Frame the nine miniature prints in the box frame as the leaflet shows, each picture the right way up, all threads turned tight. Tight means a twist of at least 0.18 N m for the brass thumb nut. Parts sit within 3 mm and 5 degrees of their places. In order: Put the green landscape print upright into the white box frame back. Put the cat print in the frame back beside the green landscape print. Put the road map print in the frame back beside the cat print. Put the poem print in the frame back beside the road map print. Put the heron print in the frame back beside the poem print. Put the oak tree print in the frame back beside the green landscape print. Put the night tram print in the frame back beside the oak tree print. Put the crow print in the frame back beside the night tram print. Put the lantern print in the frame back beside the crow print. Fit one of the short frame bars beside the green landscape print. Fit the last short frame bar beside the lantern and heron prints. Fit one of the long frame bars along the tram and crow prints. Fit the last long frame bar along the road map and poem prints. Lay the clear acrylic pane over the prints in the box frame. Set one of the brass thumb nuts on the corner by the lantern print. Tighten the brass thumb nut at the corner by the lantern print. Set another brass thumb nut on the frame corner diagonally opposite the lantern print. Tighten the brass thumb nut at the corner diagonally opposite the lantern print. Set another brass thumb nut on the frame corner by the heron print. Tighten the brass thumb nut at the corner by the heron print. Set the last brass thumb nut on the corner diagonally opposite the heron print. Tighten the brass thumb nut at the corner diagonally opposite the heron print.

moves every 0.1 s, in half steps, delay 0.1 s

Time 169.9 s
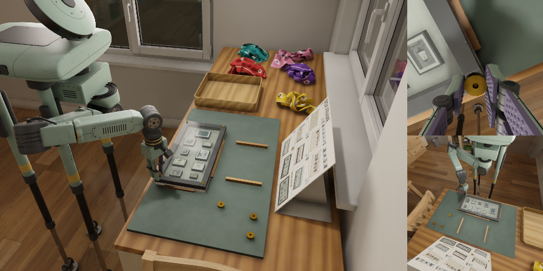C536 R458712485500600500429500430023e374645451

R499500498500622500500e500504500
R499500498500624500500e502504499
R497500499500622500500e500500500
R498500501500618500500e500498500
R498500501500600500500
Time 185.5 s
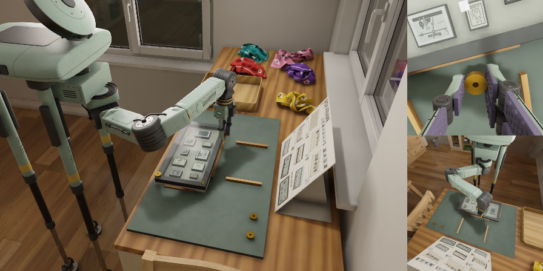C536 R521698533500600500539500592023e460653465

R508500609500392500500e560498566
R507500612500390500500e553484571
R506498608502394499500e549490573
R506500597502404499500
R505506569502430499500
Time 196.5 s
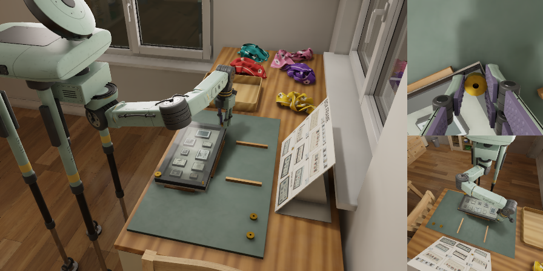C536 R523712569500600500571501430023e478649490

R500500500500624500500e499492503
R500500500500622500500e500502500
R499500498500620500500e501500502
R499500498498620501500e503506501
R499500498498620501500
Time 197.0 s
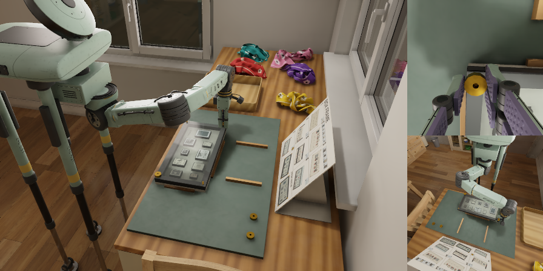C536 R523712569500600500470501405023e477646491

R499500498500622500500e499494503
R500500500500622500500e502504499
R500500500500620500500
R500500500500600500500
R498500501501580502510
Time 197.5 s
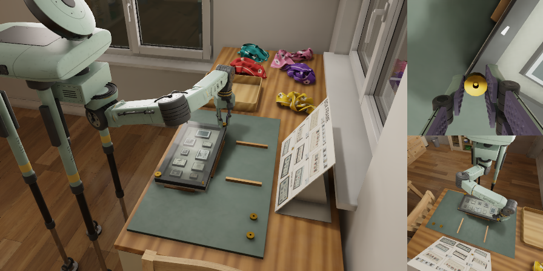C536 R523712569501600500402500480023e477646491

R498500501501546502509
R500500500500518500500
hold
R500500500500490500500
R500500500500450500500e504520494
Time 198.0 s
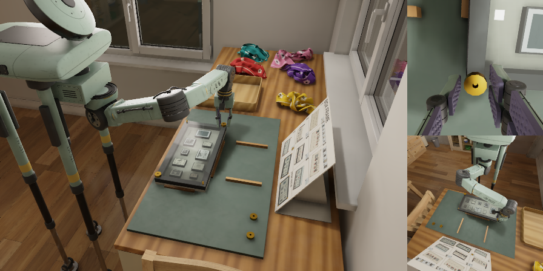C536 R523712569500600500402500518033e477643492

R500500500500408500500
R500500500500386500500
R500500500500380500500
R500500500500378500500
R500500500500378500500
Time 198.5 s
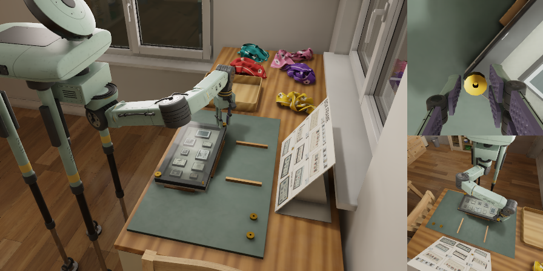C536 R523712569500600500416500445033e478649491

R500500500500378500500
R500500500500376500500
R500500500500378500500
R500502500500378500500
R500502500500380500500
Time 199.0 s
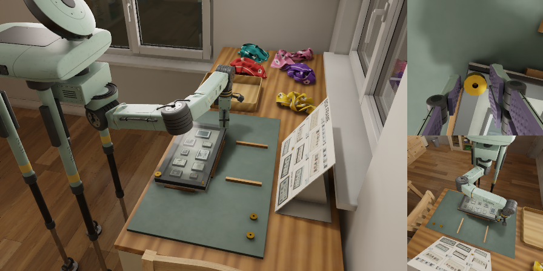C536 R523712569500600500510500401033e479655490

R498500501500380500500
R500500500500378500500e506528500
R500500500500380500500
R500500500500376500500
R500500500500380500500
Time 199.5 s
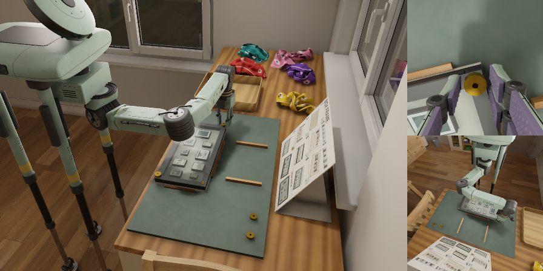C536 R523712569500600500593500462033e481661490

R500500500500378500500
R500500500500378500500
R500500500500380500500
R500500500500378500500
R500500500500380500500
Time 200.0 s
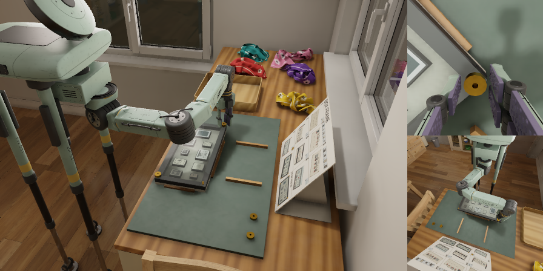C536 R523712569500600500577500564033e481664490

R500500500500380500500
R500500500500378500500e497488499
R500500500500382500500
R499500498500400500500
R500500500500422500485
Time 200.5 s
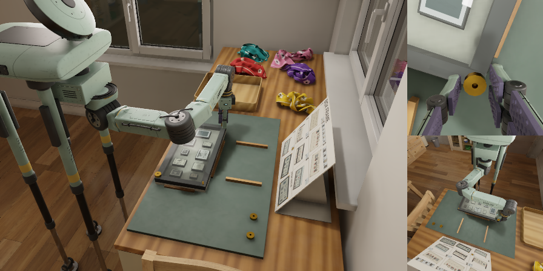C536 R523712569500600500480500598033e481664490

R500500500500456500500
R500500500500484500500
hold
hold
hold
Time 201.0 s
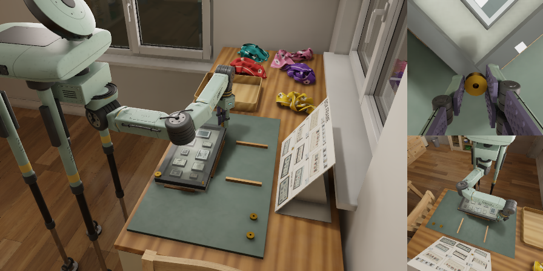C536 R523712569500600500446500584024e481665490

hold
R501500502500500500490
hold
hold
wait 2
R500500500500548500500
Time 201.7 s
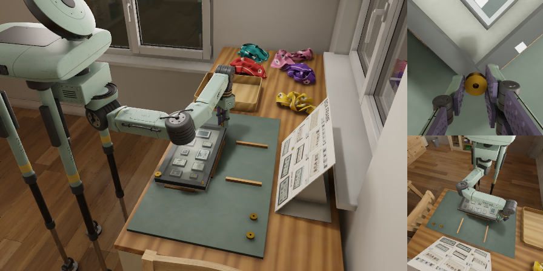C536 R523712569500600500446500584023e482665490

R501500502500596500500
R501500502500622500500
R501500502500622500500
R501500502500620500500
R501500502500622500500
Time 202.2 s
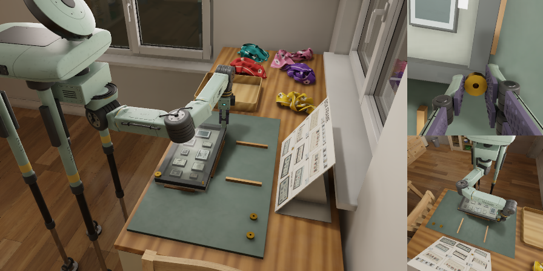C536 R523712569499600500519500598023e481662490

R501500502500620500500
R501500502500622500500
R503500501500622500500
R503500501500622500500
R502500499500620500500
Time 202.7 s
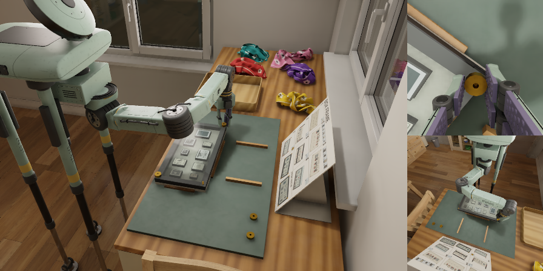C536 R523712569500600500596500529023e480657490

R502500499500622500500
R502500499500620500500
R502500499500620500500
R502500499500620500500
R502500499500624500500
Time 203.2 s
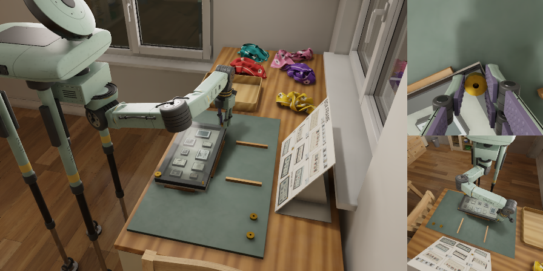C536 R523712569500600501571500430023e478651490

R502500499500622500500e496478506
R499500498500622500500
R499500498500622500500e502498504
R499500498501620502500
R499500498501620502500e499492503
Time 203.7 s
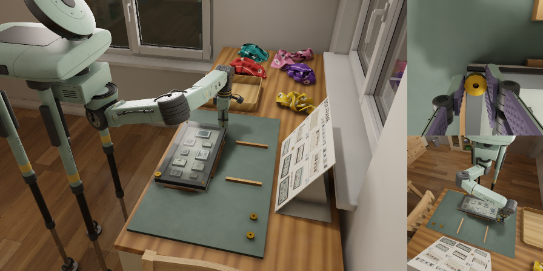C536 R523712569501600500470500405023e477646491

R499500498500622500500e503504501
R499500498498622501500
R499500498500620500500e497490503
R498500501500602500500
R498500501501578502510
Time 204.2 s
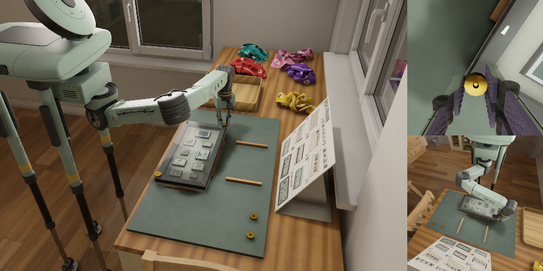C536 R523712569501600500402501481023e477645491

R498500501501544502509
hold
hold
R500500500500492500500
R500500500499452498500
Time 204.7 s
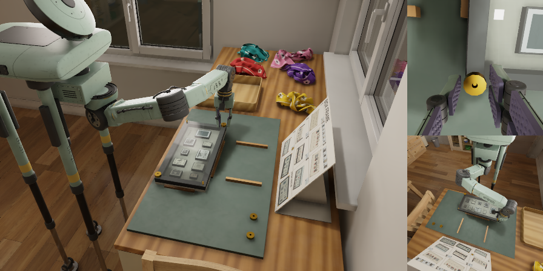C536 R523712569500600500402500518032e476642492

R500500500499408498500
R500500500500384500500
R502500499500380500500
R502502499500376500500
R500500500500376500500
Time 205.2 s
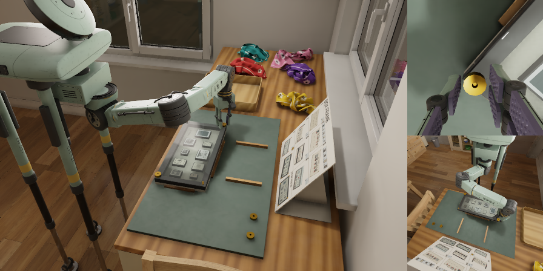C536 R523712569500600500416500446032e478647491

R500500500500380500500e507530495
R500500500500382500500
R500502500500380500500
R498500501500378500500
R500500500499378498500
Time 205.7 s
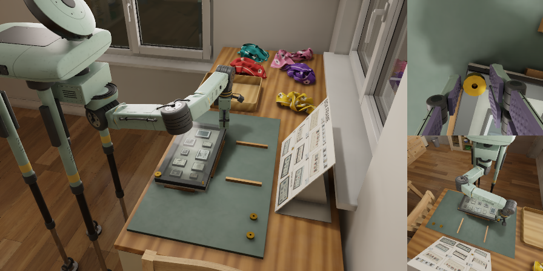C536 R523712569500600500510500400032e479654490

R500500500499378498500
R500500500500378500500
R500500500500378500500
R500500500500380500500
R500500500500380500500
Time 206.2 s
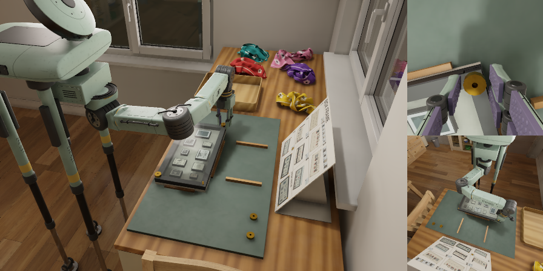C536 R523712569500600500593500462032e480659489

R500500500500380500500e505522502
R500500500500380500500
R501500502500378500500
R500502500500376500500
R500500500500378500500
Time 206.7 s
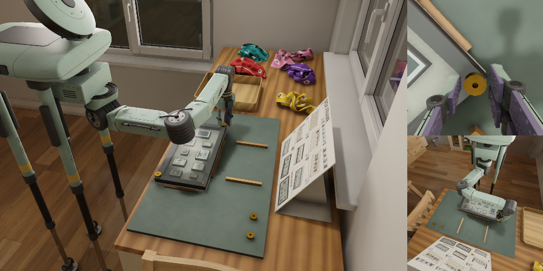C536 R523712569500600500577500564032e481664490

R500500500499380498500
R500500500499378498500
R500500500500382500500e497484499
R500500500500400500500
R499500498500424500485
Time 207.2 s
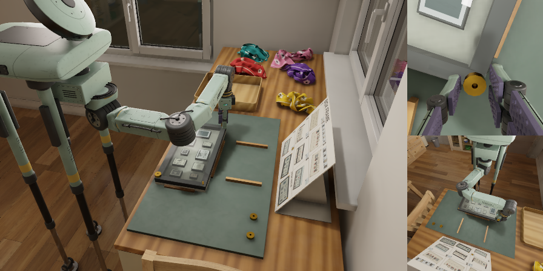C536 R523712569500600500480500598033e481665490

R500500500500458500500
R500500500500484500500
hold
R500500500
hold
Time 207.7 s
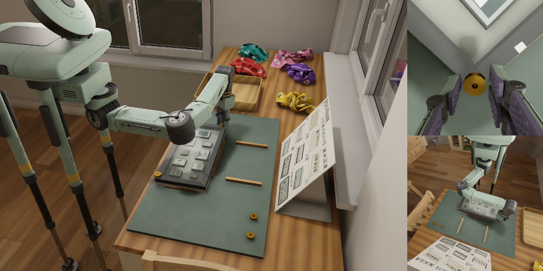C536 R523712569500600500446500584032e481664490

hold
hold
hold
hold
R500500500500500500490
hold
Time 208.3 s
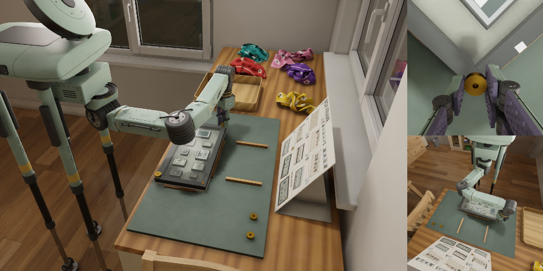C536 R523712569500600500447500585024e481664490

hold
hold
hold
R500500500500548500500
R500500500500596500500
R500500500500618500500
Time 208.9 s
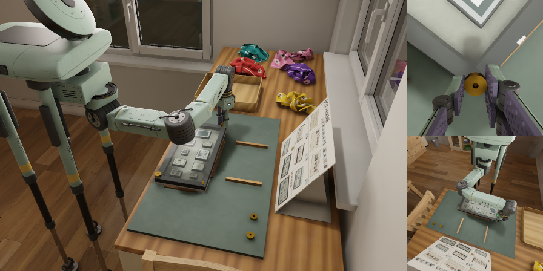C536 R523712569500600500466500594023e481664490

R500500500500622500500
R500500500500620500500
R501500502500624500500
R500500500500622500500
R500500500500620500500
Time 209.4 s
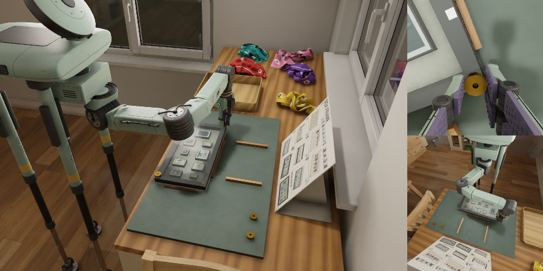C536 R523712569500600500567500574023e480659490

R500500500500622500500
R500500500500620500500
R500500500500622500500
R502500499500622500500
R502500499500624500500
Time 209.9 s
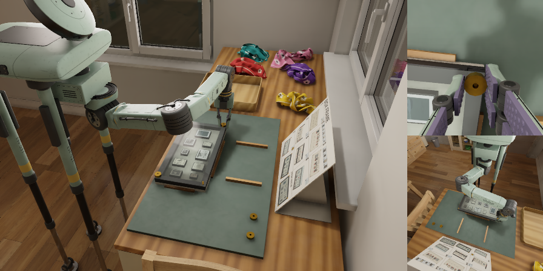C536 R523712569500600500597500476023e479654490

R502500499500624500500
R500500500500622500500
R500500500500620500500
R500500500500622500500
R500500500500622500500e498494501
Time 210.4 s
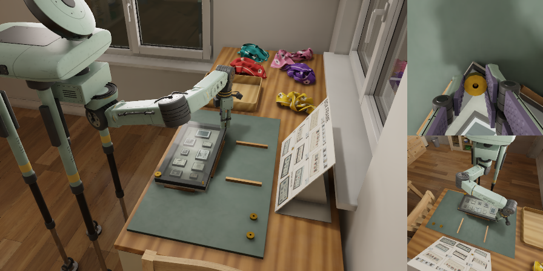C536 R523712569500600500524500403023e478647491

R500500500500622500500e501506497
R500500500500620500500
R500500500500620500500e500500500
R500500500500624500500e499502498
R500500500500622500500
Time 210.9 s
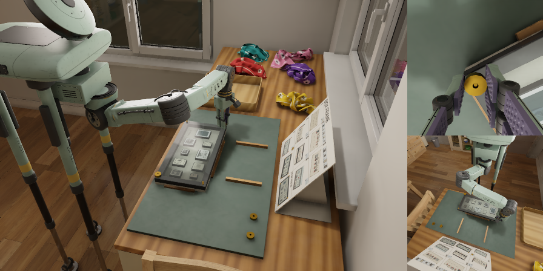C536 R523712569500600500425500434023e477645491

R500500500500616500500
R500500500500602500500
R500500500500578500510e494486502
R500500500500544500509
hold
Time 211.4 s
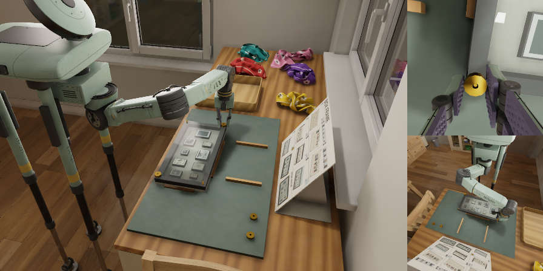C536 R523712569500600500401500515027e476641493

hold
R500500500500492500500
R500500500500452500500
R500500500500408500500
R500500500500382500500
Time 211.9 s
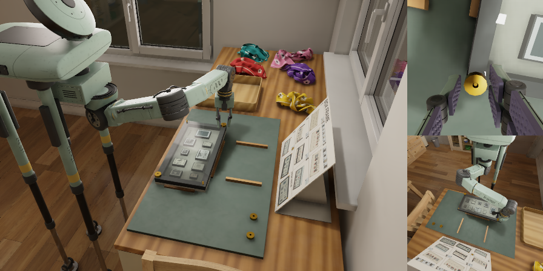C536 R523712569500600500400500495032e476642492

R500500500500380500500
R500500500500380500500
R500502500500378500500
R500502500500380500500
R500500500500378500500
